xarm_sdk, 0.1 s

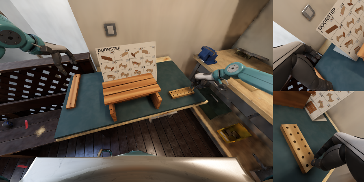R 535 -408 99, 0 0 -100, 76 64 0, 0, tips 15 38 125, 16 56 126, 7 44 64. L 494 337 297, 0 0 -100, -100 5 0, 72, tips 15 -3 124, 21 -90 125, 4 -90 125. Base. Head 0 52. Camera 114 0 580, 62 0 -78, 0 -100 0
right.set_servo_cartesian([535.3, -408.5, 99.0, -179.8, 0.0, 130.1])
right.set_gripper_position(0)
right.move_thumb(15.4, 38.3, 124.5)
right.move_index(16.2, 56.5, 125.6)
right.move_middle(6.6, 43.9, 64.3)
left.set_servo_cartesian([494.4, 336.7, 296.8, -179.9, -0.1, -93.0])
left.set_gripper_position(634)
left.move_thumb(15.4, -3.4, 124.2)
left.move_index(21.5, -89.9, 125.4)
left.move_middle(4.2, -90.2, 125.4)
base.move(0.0, 0.0, 0.0)
head.move(-0.1, 51.5)

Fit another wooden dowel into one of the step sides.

right.set_servo_cartesian([526.4, -384.5, 129.0, -179.8, 0.0, 130.1])
right.move_thumb(16.3, 45.8, 122.3)
right.move_index(17.1, 49.7, 123.0)
right.move_middle(6.6, 43.9, 64.1)
left.set_servo_cartesian([494.5, 336.7, 296.6, -179.9, -0.1, -93.0])
left.set_gripper_position(632)
left.move_thumb(15.5, -3.4, 124.2)
left.move_index(21.4, -90.1, 125.3)
left.move_middle(4.2, -90.4, 125.5)
head.move(0.0, 51.4)
